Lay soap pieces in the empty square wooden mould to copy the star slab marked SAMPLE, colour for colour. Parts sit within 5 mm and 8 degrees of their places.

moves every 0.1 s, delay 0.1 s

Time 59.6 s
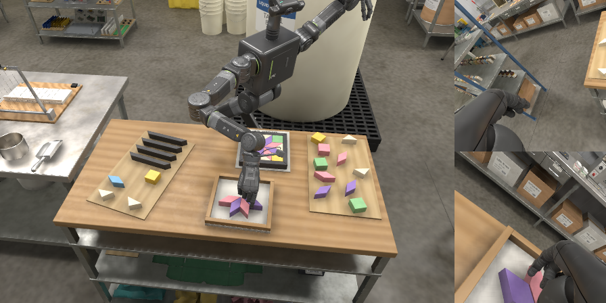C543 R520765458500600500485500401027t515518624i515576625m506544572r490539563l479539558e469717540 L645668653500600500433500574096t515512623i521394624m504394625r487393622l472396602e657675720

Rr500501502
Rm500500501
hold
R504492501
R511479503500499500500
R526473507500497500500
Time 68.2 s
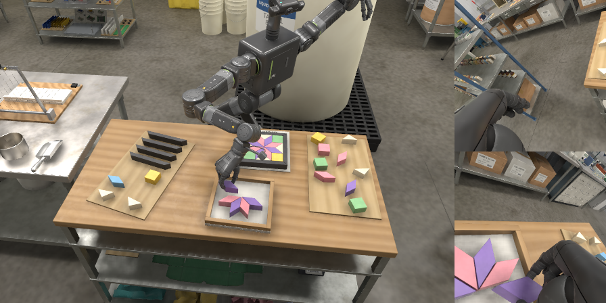C543 R497759472500600501419500441018t515524624i515569625m507545563r490542556l478542551e463715544 L645668653500600500433500574096t515512623i521394624m504394625r487393622l472396602e657675720

R501511500498499500500
R502514500
R503510499
R505506498
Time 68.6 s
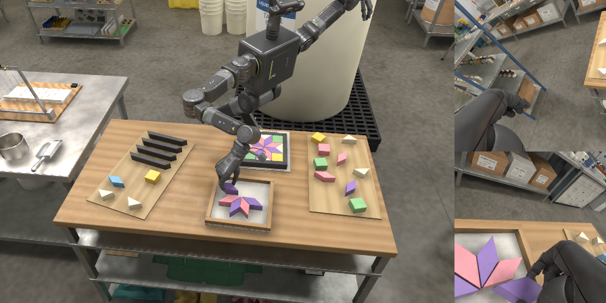C543 R498762472500600499419499441018t515524624i515569625m507545563r490542556l478542551e463716544 L645668653500600500433500574096t515512623i521394624m504394625r487393622l472396602e657675720

R507503497
R507502497
R506501498t500509498i501491498
R503500499t500503499i500497499
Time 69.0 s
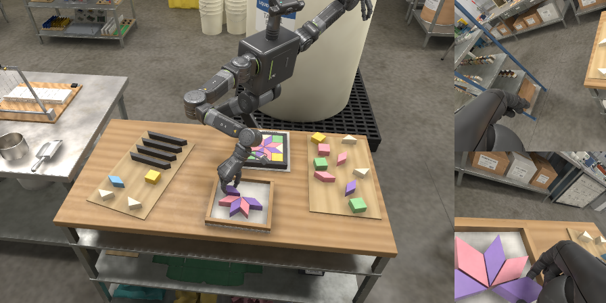C543 R500765471500600499420499441018t515524624i515569625m507545563r490542556l478542551e465717543 L645668653500600500433500574096t515512623i521394624m504394625r487393622l472396602e657675720

Rt500499500i500501500
Rt500499500i500501500
Rt500498500i500502500
R501499500t500498500i500502500
